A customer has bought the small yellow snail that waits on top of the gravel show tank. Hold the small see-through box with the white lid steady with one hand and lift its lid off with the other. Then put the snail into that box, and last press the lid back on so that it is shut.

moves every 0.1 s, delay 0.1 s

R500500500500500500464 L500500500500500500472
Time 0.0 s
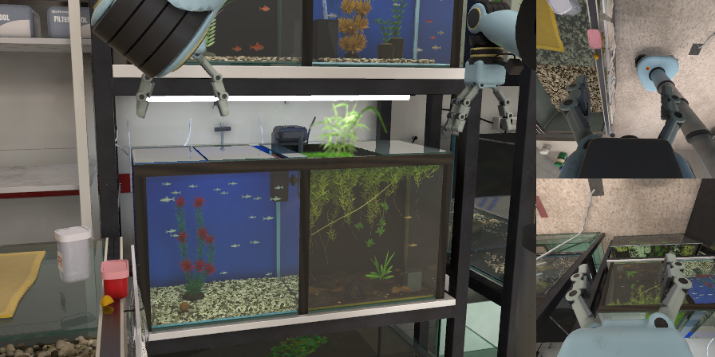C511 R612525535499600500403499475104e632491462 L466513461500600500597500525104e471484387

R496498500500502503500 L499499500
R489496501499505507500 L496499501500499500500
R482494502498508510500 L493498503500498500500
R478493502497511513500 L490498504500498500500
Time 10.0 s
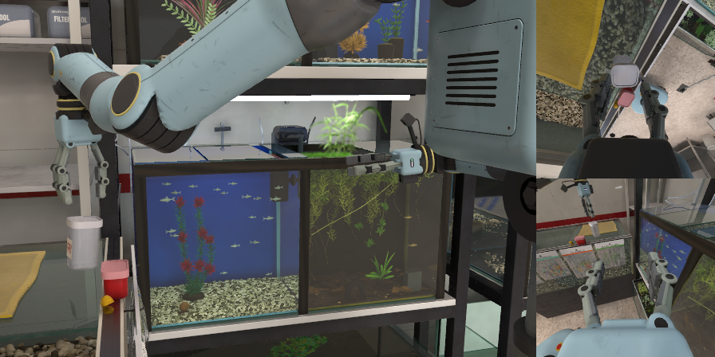C511 R547546544401511497497504600068e627530470 L419548488502600501581498559049e465508425

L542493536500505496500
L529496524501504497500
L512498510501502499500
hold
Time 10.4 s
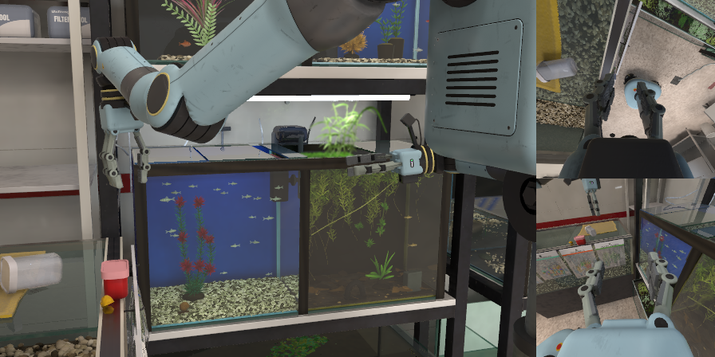C511 R547546544401511497497504600068e627530470 L435545502508600501585493553038e473507436

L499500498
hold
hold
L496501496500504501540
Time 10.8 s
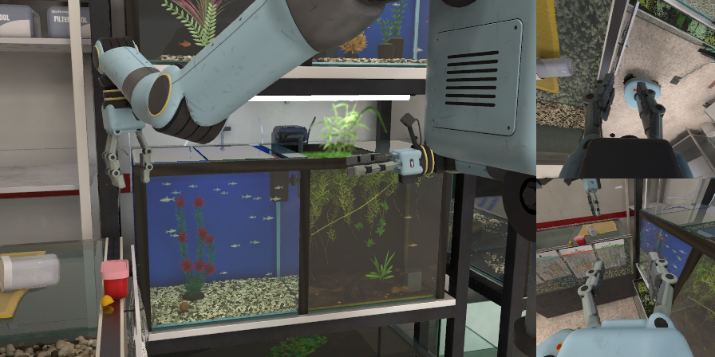C511 R547546544401511497497504600068e627530470 L435545502508600501585493553038e473507436

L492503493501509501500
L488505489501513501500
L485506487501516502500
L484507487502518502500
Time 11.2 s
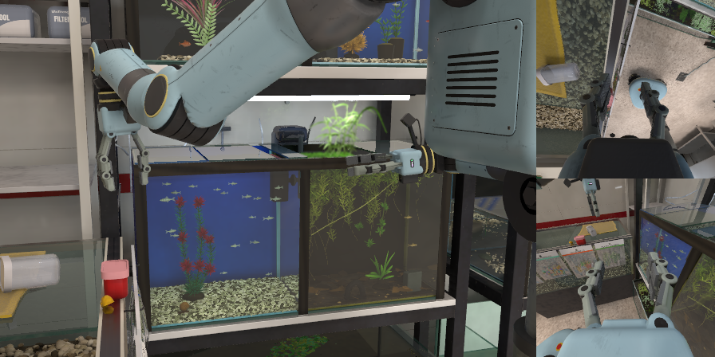C511 R547546544401511497497504600068e627530470 L432547499507600501590494543057e471508434

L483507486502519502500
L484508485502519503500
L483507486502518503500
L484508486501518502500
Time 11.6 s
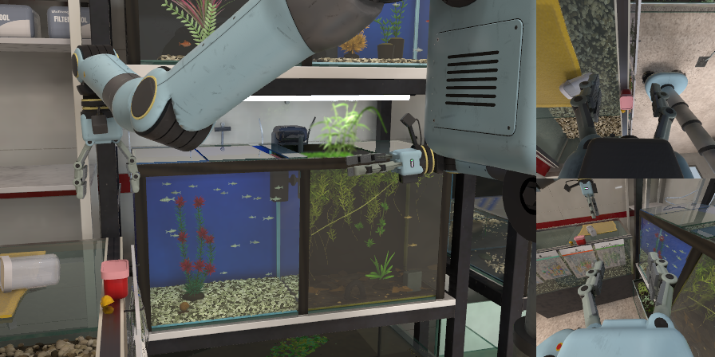C511 R547546544401511497497504600068e627530470 L425550494504600502598496517078e468509429

L483507486501518502500
L484508485501518502500
L483507485502518503500
L483507486502518503500
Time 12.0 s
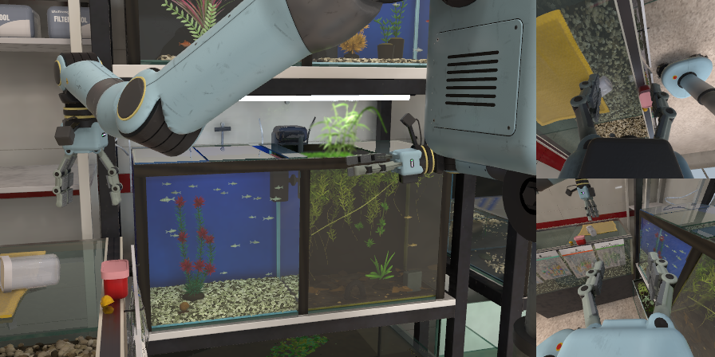C511 R547546544401511497497504600068e627530470 L418553488502600503600499491078e465510424

L483507486502518503500
L484507486501518502500
L484507486501519502500
L484507486502519502500
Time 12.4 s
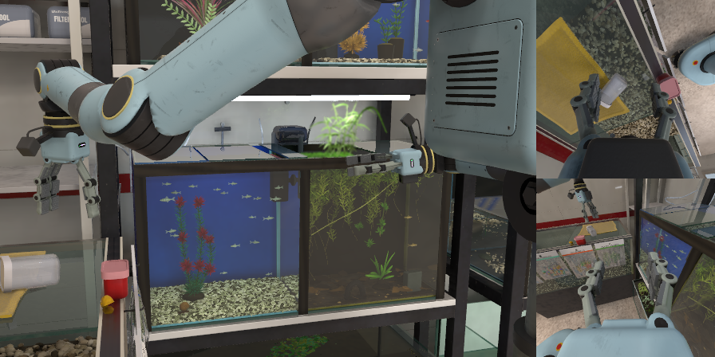C511 R547546544401511497497504600068e627530470 L411556482499600506594503465078e462510418

L483507486502518503500
L483507486502518503500
L483507486501518503500
L484507486501518502500
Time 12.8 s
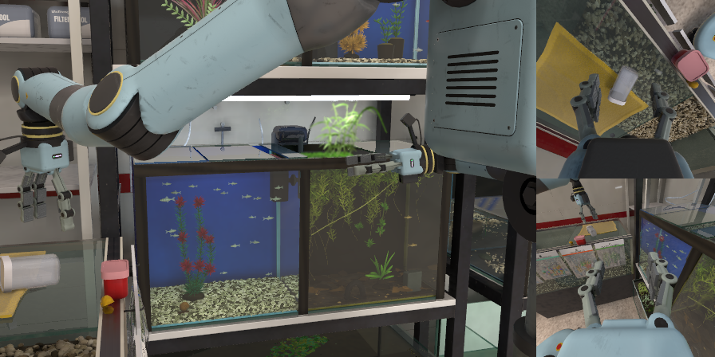C511 R547546544401511497497504600068e627530470 L404560477498600509581507441078e459509413

L484507486502518502500
L486506488502516502500
L488505489501513502500
L492503493501509502500
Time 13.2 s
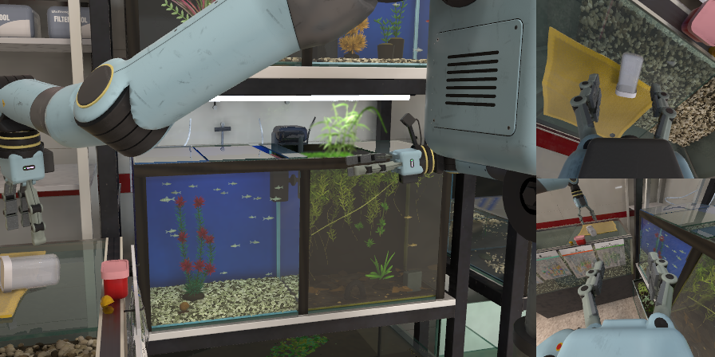C511 R547546544401511497497504600068e627530470 L397563471498599511563510423078e457507410

L495502495500506501500
L497501497500504501500
hold
hold
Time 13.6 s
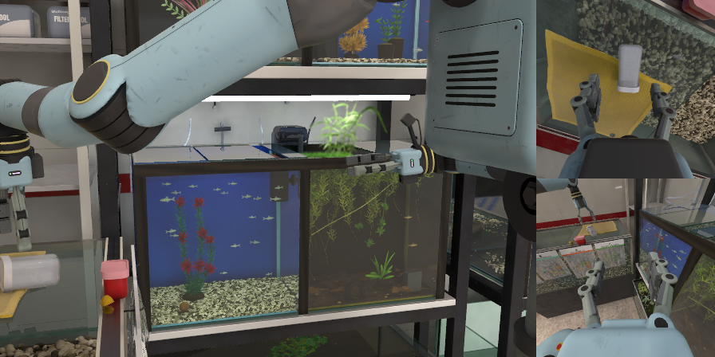C511 R547546544401511497497504600068e627530470 L395564469497599512555512417078e456506410

hold
L501507500
L501514500
L501522500
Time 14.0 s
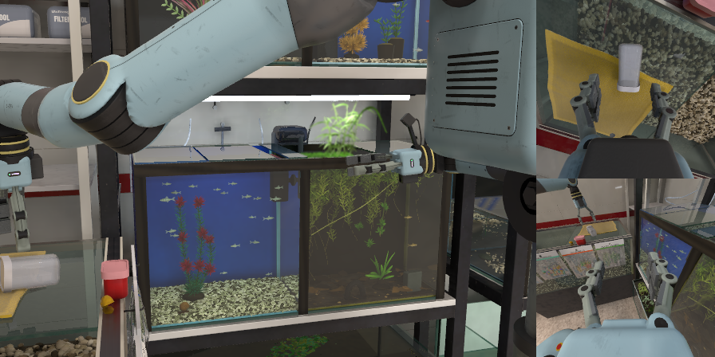C511 R547546544401511497497504600068e627530470 L394565469497599512554512417078e456507410

L500524500
L500523500500501500500
L500519500
L500513499
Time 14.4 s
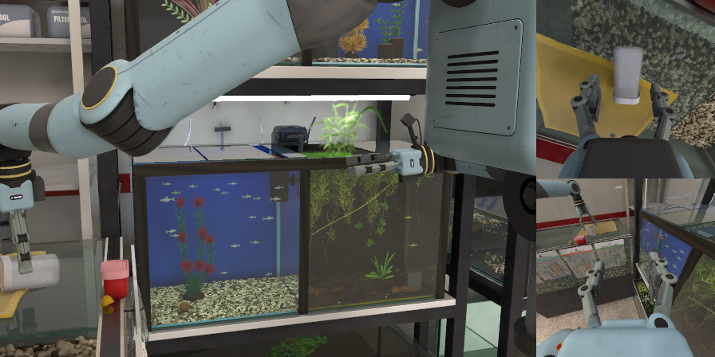C511 R547546544401512497497504600068e627530470 L395574469497599512554512417078e458507413

L500509499
L500504500
hold
hold
